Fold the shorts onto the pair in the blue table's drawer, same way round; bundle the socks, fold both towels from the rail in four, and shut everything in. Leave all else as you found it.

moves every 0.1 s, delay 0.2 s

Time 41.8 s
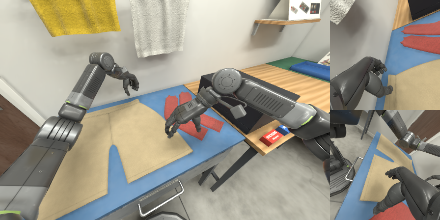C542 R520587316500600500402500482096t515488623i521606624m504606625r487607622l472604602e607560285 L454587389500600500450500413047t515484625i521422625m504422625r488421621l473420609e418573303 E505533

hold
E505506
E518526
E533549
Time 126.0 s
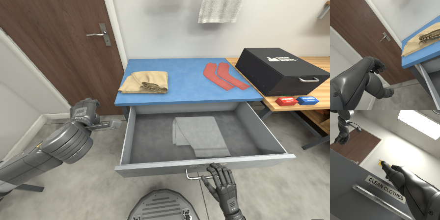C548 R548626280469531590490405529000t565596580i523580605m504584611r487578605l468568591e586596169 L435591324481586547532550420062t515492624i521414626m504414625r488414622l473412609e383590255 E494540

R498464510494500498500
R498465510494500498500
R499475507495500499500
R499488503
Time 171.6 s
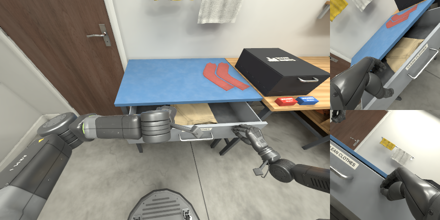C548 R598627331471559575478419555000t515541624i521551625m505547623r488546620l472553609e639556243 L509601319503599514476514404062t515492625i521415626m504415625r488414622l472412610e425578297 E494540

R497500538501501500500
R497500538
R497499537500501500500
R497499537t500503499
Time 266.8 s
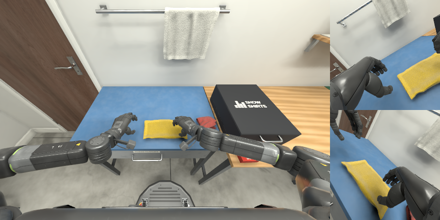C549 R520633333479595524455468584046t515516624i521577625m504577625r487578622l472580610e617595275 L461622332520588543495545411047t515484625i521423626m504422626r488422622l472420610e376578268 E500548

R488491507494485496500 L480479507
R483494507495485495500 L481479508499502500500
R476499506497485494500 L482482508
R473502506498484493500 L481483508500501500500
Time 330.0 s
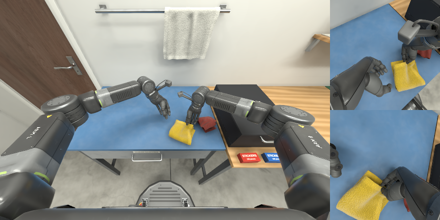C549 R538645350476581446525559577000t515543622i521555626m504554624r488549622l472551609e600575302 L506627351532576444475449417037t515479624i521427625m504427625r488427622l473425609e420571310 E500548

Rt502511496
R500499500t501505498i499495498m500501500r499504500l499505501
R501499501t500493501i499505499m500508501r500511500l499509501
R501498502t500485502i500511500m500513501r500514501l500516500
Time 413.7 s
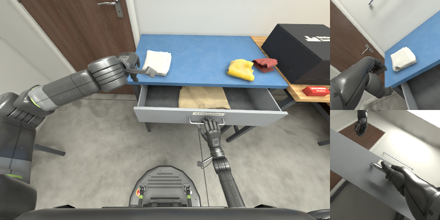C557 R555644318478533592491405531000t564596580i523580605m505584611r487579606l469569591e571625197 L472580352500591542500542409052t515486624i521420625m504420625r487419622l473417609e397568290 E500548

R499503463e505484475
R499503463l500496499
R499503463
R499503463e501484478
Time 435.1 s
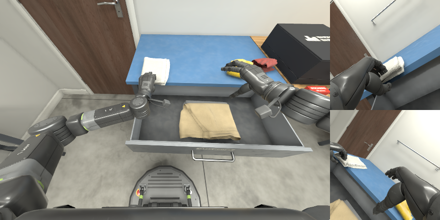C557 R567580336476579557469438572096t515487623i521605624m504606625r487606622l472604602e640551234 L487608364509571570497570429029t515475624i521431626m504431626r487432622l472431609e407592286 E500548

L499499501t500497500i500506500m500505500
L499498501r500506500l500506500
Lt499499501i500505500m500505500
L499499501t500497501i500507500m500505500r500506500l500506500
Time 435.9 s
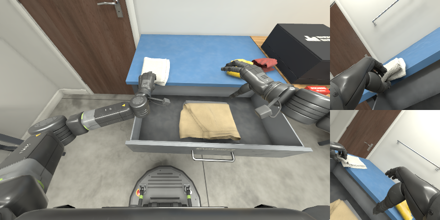C557 R567580336476579557469438572096t515487623i521605624m504606625r487606622l472604602e640551234 L487606366510570570498571430017t515471625i521439627m504439626r487441622l472443610e407592287 E500548

L499499501i500505498m500507499r501507499
L499500501m500507499
Lm500507499r500506499
Lm501508499
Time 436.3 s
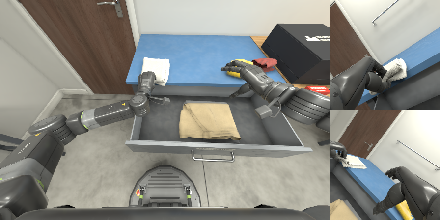C557 R567580336476579557469438572096t515487623i521605624m504606625r487606622l472604602e640551234 L487605366510570570498571430013t515472626i521444627m504444626r487447622l472450610e407591287 E500548

Lt501487497i499507498m501504498r500504499
Lt501479494i499511497m501506496
Lt502473491i499514495m501507495
Lr501505498
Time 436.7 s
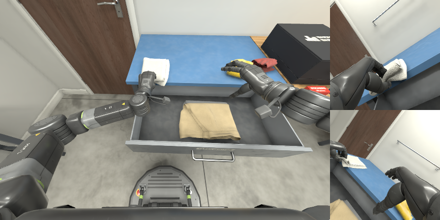C557 R567580336476579557469438572096t515487623i521605624m504606625r487606622l472604602e640551234 L487605366510570571498571430011t515471625i521444626m504447627r487450623l473450610e407591287 E500548

hold
Lm500508496
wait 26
L500495494
L501488488500499501500
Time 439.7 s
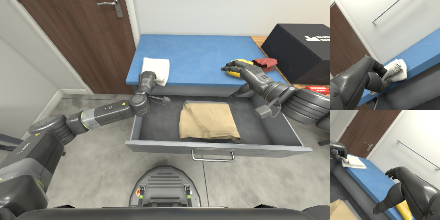C557 R567580336476579557469438572096t515487623i521605624m504606625r487606622l472604602e640551234 L487605366510570571498571430006t516467625i522445626m503446626r487450622l473451610e407591287 E500548

L502483486500499501500e500494504
L502480486500499501500e501492505
L502478487499499501500r501503499e502492506
L503476487498499501500e505492508
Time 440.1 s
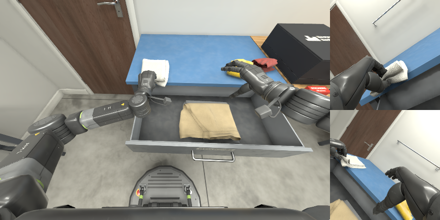C557 R567580335476579557469438572096t515487623i521605624m504606625r487606622l472604602e640551234 L488601363509570570497571429006t516466624i522445626m503447626r487452622l473451610e407590288 E500548

L504475487497499501500e506490510
L504475487497498501500
L503475488497498501500
L503476488497499502500i498513495
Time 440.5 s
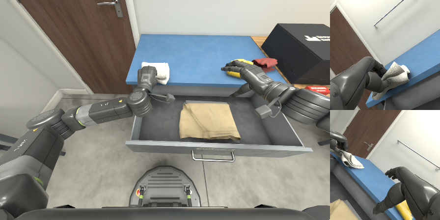C557 R567580335476579557469438572096t515487623i521605624m504606625r487606622l472604602e640551234 L490592357506573569497569427006t516466624i522445626m503447626r488453622l473451610e408586291 E500548

L503475488497499502500
L504475488497499501500e510486511
L504471492496499501500e511482513
L504466496495500500500m501508497e513479514
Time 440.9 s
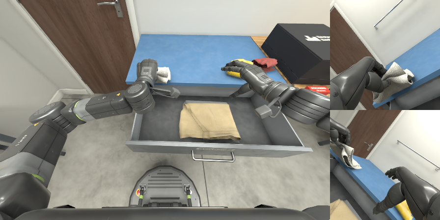C557 R567580335476579557469438572096t515487623i521605624m504606625r487606622l472604602e640551234 L491582352503576565497565424006t516467624i521445626m503447626r488454621l473451610e412582295 E500548

L504465498494500500500e514479514
L503466498494500500500e515478513
L503465498494500500500t501477492i499514495e515476512
L503469498494500500500
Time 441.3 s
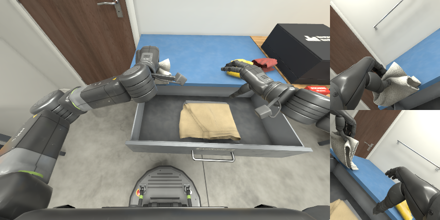C557 R567580336476579557469438572096t515487623i521605624m504606625r487606622l472604602e640551234 L493569350502580560497560420006t516467625i521446626m504448626r488454621l473451610e417574301 E500548

L502488498
L500510500t501476492
L498523501m501508496
L498523501500500500500t501475491
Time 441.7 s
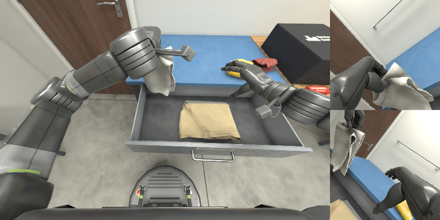C557 R567580335476579557469438572096t515487623i521605624m504606625r487606622l472604602e640551234 L495558349502585553497553415005t516467625i522447626m504448626r488454621l473451610e422567305 E500548

L499522501
L500522502
L500525505501500500500e495512494
L499528508502500500500e494513493
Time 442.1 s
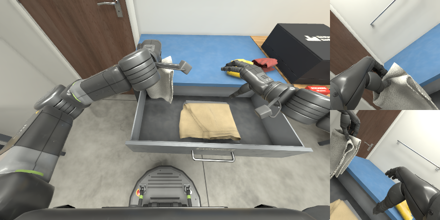C557 R567580335476579557469438572096t515487623i521605624m504606625r487606622l472604602e640551234 L495568350502585553497553415005t516467625i522446626m504448626r488454621l473451610e420573302 E500548

L499528510503500499500e494514492
L499528511
L499527510502500500500
L499526509503500500500
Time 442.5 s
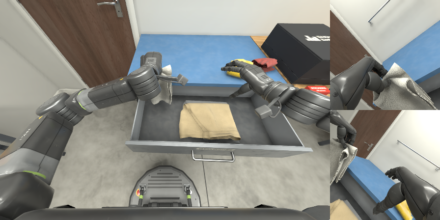C557 R567580335476579557469438572096t515487623i521605624m504606625r487606622l472604602e640551234 L495580354502584555497555417005t516467625i522446626m504448626r488454621l473451610e418579299 E500548

L499516505
L499505502
hold
hold
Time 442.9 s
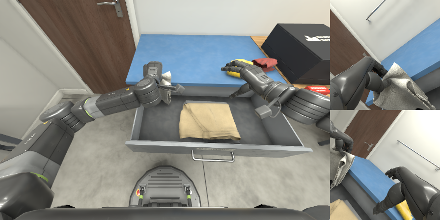C557 R567580335476579557469438572096t515487623i521605624m504606625r487606622l472604602e640551234 L495591358502582557497557418005t516467625i522446626m504448626r488454621l473451610e417585296 E500548

hold
hold
L499498498
hold
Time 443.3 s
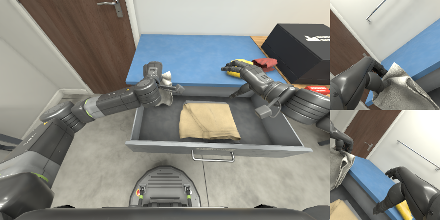C557 R567580335476579557469438572096t515487623i521605624m504606625r487606622l472604602e640551234 L495591358502582557497557418005t516467625i522446626m504448626r488454621l473451610e417585296 E500548

hold
hold
hold
hold
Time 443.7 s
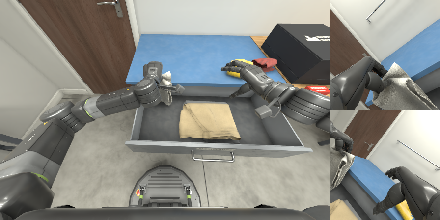C557 R567580335476579557469438572096t515487623i521605624m504606625r487606622l472604602e640551234 L495591358502582557497557418005t516467625i522446626m504448626r488454621l473451610e417585296 E500548

hold
hold
hold
hold
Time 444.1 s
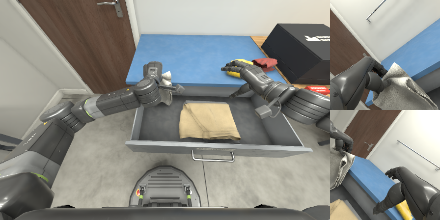C557 R567580335476579557469438572096t515487623i521605624m504606625r487606622l472604602e640551234 L495591358502582557497557418005t516467625i522446626m504448626r488454621l473451610e417585296 E500548

hold
hold
hold
hold
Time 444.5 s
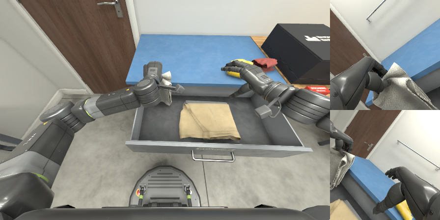C557 R567580335476579557469438572096t515487623i521605624m504606625r487606622l472604602e640551234 L495591358502582557497557418005t516467625i522446626m504448626r488454621l473451610e417585296 E500548

hold
hold
hold
hold
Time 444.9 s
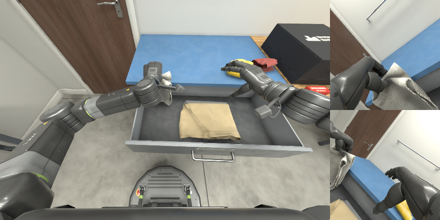C557 R567580335476579557469438572096t515487623i521605624m504606625r487606622l472604602e640551234 L495591358502582557497557418005t516467625i522446626m504448626r488454621l473451610e417585296 E500548

hold
hold
hold
hold
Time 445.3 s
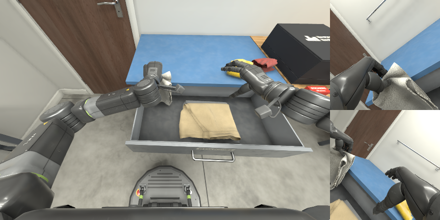C557 R567580335476579557469438572096t515487623i521605624m504606625r487606622l472604602e640551234 L495591358502582557497557418005t516467625i522446626m504448626r488454621l473451610e417585296 E500548

hold
hold
hold
hold
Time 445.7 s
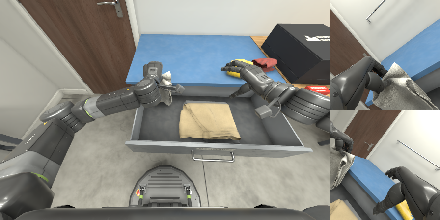C557 R567580335476579557469438572096t515487623i521605624m504606625r487606622l472604602e640551234 L495591358502582557497557418005t516467625i522446626m504448626r488454621l473451610e417585296 E500548

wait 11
L498500493
L498501486
L498501483499500500500e499501499
L499501484e499500500
L499501484499500500500e500501499
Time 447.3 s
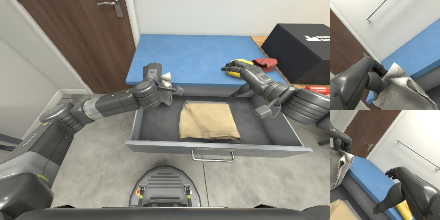C557 R567580335476579557469438572096t515487623i521605624m504606625r487606622l472604602e640551234 L495591355502582557497557418005t516467625i522446626m504448626r488454621l473451610e416585295 E500548

L499502483
L499503483499500500500
L498506483
L498508482498500500500
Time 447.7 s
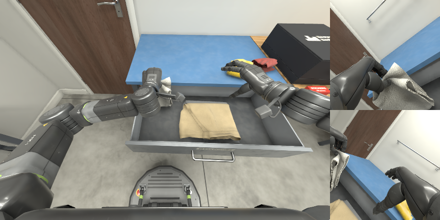C557 R567580336476579557469438572096t515487623i521605624m504606625r487606622l472604602e640551234 L495592348502583556497556417005t516467625i522446626m504448626r488454621l473451610e416586295 E500548

L499509482
L499508482498500500500
L499508482498500500500e501504497
L499509484497500500500e501504498
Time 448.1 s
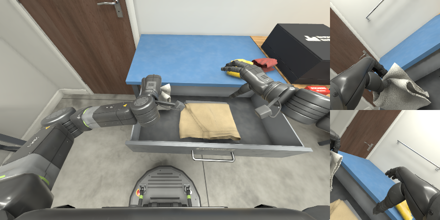C557 R567580336476579557469438572096t515487623i521605624m504606625r487606622l472604602e640551234 L494596341502584554497554416005t516467625i522446626m504448626r488454621l473451610e415589293 E500548

L499511486497500500500e501505497
L499512487497500501500
L499511486497500500500
L499511486496500500500
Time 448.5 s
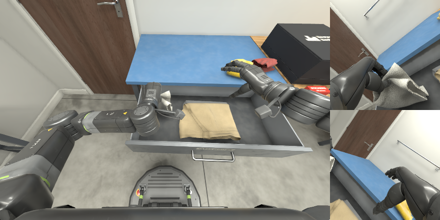C557 R567580336476579557469438572096t515487623i521605624m504606625r487606622l472604602e640551234 L494600335502586551497551414005t516467625i522446626m504448626r488454621l473451610e415592292 E500548

L498511487496500500500
L499511487496500500500
L499510488497500500500
L499506492498500500500
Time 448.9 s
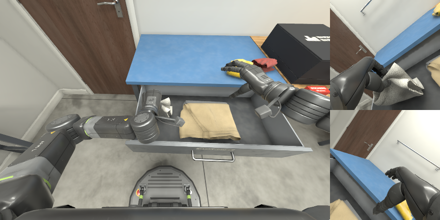C557 R567580336476579557469438572096t515487623i521605624m504606625r487606622l472604602e640551234 L494606329502588547497547412005t516467625i522447626m504448626r488454621l473451610e415595289 E500548

hold
hold
hold
L499499499
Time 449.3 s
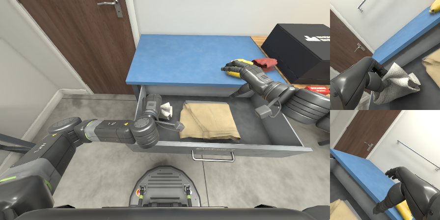C557 R567580336476579557469438572096t515487623i521605624m504606625r487606622l472604602e640551234 L494609326502590544497544410005t516467625i522447626m504448626r488454621l473451610e415597288 E500548

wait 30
L499505495498500500500
L499512491495500500500
L499515488493500500500e500505496
L498515488493500500500e500504497
L499515488493500500500i498513495e500505496
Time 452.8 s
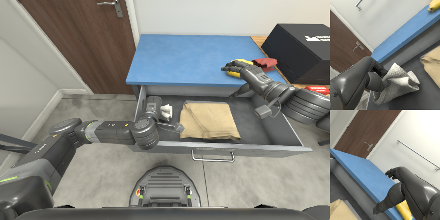C557 R567580336476579557469438572096t515487623i521605624m504606625r487606622l472604602e640551234 L494611324502591542497542409005t516467625i522447626m504448626r488454621l473451610e415598287 E500548

L499515489494500500500
L499514489494500501500
L498515489493500501500i498513495
L499516490490500500500
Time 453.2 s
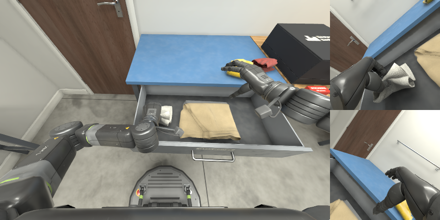C557 R567579336476579557469438572096t515487623i521605624m504606625r487606622l472604602e640551234 L494618319502595532497532405005t516468625i522447626m504449626r488454621l473451610e415600285 E500548

L499517491487499500500
L499517491486500500500
L499517491486500500500
L499517493485500501500e501501498
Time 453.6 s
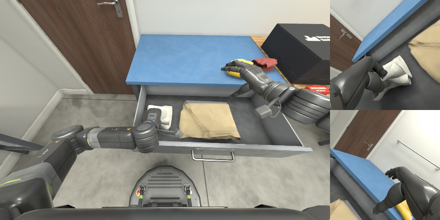C557 R567580336476579557469438572096t515487623i521605624m504606625r487606622l472604602e640551234 L493626314501598518497518402005t516468625i520448626m504449625r488454621l473451610e415603283 E500548

L499516494485500501500e501501500
L499516495485500500500e501502499
L499516495486500500500
L499509498491500500500
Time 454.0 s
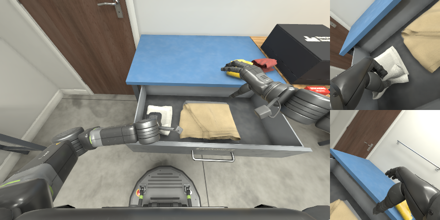C557 R567580336476579557469438572096t515487623i521605624m504606625r487606622l472604602e640551234 L493634310500600496497496400005t516468625i520448626m504450625r488454621l473451610e416605281 E500548

L500502499
hold
hold
hold
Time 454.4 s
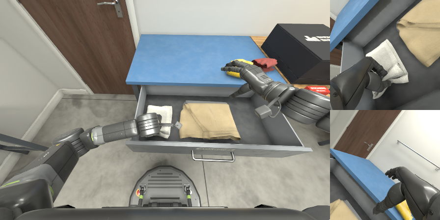C557 R567580336476579557469438572096t515487623i521605624m504606625r487606622l472604602e640551234 L493638308500598483497483402005t516468625i520448626m504450625r488455621l473451610e416605281 E500548

hold
L499500500
hold
L499500500
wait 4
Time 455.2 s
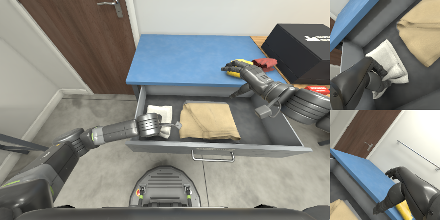C557 R567580336476579557469438572096t515487623i521605624m504606625r487606622l472604602e640551234 L493638309500599483497483402005t516468625i520448626m504450625r488455621l473451610e416605281 E500548

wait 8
L499499499499500500500t501476492i500511496m500505498r500499500l499499500
L499499499498500500500t500486495i501502498m500498499r499492501l499495500
L499499499497500500500t500498498i500492499m500489500r499485501l498486501
L499499498497500500500t499503499i500486501m500489500r500482500l499483500
L499499498497500500500t499505499i500488499m500487500l500489500
L499499498497500500500t499505500i500492499l501494499
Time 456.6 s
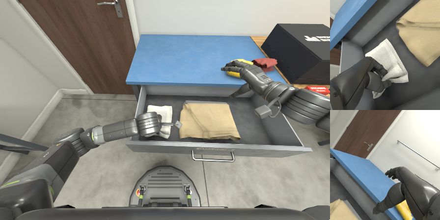C557 R567580336476579557469438572096t515487623i521605624m504606625r487606622l472604602e640551234 L493638308499598480497480402008t516468625i521445626m504445625r487447622l472445610e416605281 E500548

L499499499497500500500t500502500i500498499m500496500
L499499499497500500500r500499500
L499499499498500500500m500501500
L499498498498500500500t500501500i500499500m500499500r500498500l500498500
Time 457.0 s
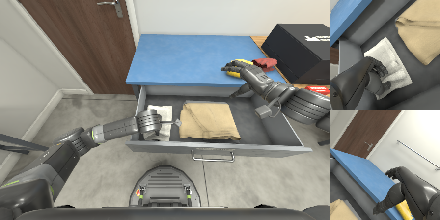C557 R567580336476579557469438572096t515487623i521605624m504606625r487606622l472604602e640551234 L493638308499597476497476403025t515473624i521433625m504433625r488434621l472433609e417605281 E500548

L500497497497500500500
L500495496496500500500
L499494496496500500500
L499493496497500500500
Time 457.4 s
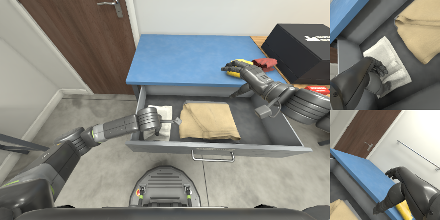C557 R567580336476579557469438572096t515487623i521605624m504606625r487606622l472604602e640551234 L493638307499596473497473404025t515473624i521433625m504433625r488433621l472431609e417605282 E500548

L499490497
L500487498e500490509
L500485498e497483514
L499484499e497480516
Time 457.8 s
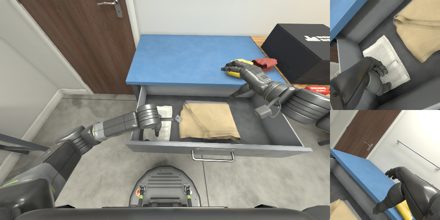C557 R567580336476579557469438572096t515487623i521605624m504606625r487606622l472604602e640551234 L493635305499595468497468405027t515474624i521433625m504432625r488432621l472430609e418605283 E500548

L500483504502500500500e497479516
L501482509505500500500e498477517
L502481512506500500500e499476516
L502482512506500499500e499476515
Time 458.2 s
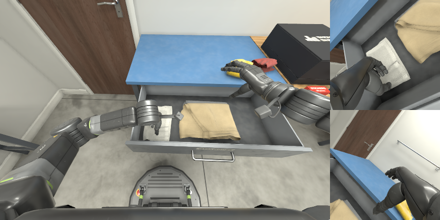C557 R567580336476579557469438572096t515487623i521605624m504606625r487606622l472604602e640551234 L493629306499595469497469405027t515474624i521433625m504432625r488432621l472430609e417597289 E500548

L502482512507500499500e499476514
L501482511507500500500e501481511
L502481511506500500500e503485508
L502482510506500499500e502485507
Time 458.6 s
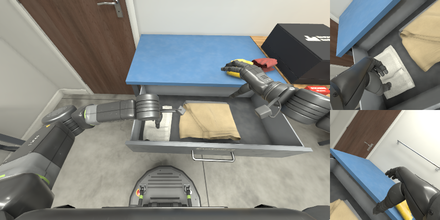C557 R567580335476579557469438572096t515487623i521605624m504606625r487606622l472604602e640551234 L494621311499598478497478402027t515474624i521433625m504432625r488432621l472430609e416586295 E500548

L501488506e501489505
Le501495503
hold
hold
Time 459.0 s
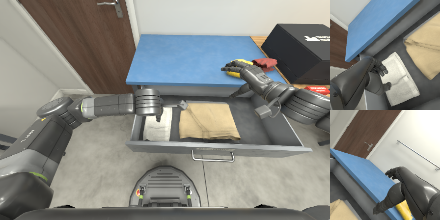C557 R567580336476579557469438572096t515487623i521605624m504606625r487606622l472604602e640551234 L495615316500599486497486401027t515474624i521433625m504432625r488432621l472430609e417581298 E500548

L499499500
hold
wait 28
L494489503504506500500t500503500i500498500m500498500r500497500l500497500
L490479508507512499500
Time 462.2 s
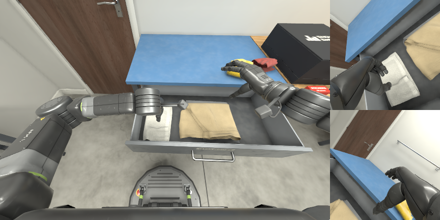C557 R567579335476579557469438572096t515487623i521605624m504606625r487606622l472604602e640551234 L495614316500599486497486401027t515474624i521433625m504432625r488432621l472430609e417580298 E500548

L488475510508515498500t500502500
L488476510507515498500
L487476510507514498500
L488476510507514498500
